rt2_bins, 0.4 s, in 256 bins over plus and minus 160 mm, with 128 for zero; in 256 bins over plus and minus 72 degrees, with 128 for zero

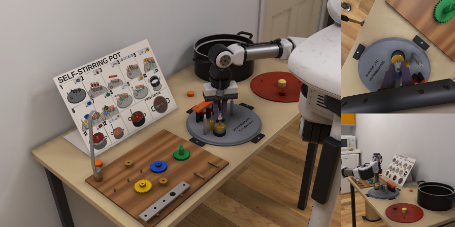R 600 26 91, 0 0 -100, 54 84 0, 15. Base. Camera -193 831 835, 67 -50 -54, -63 -78 -6

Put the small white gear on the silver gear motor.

0 128 128 125 128 128 128 236 128 128 128
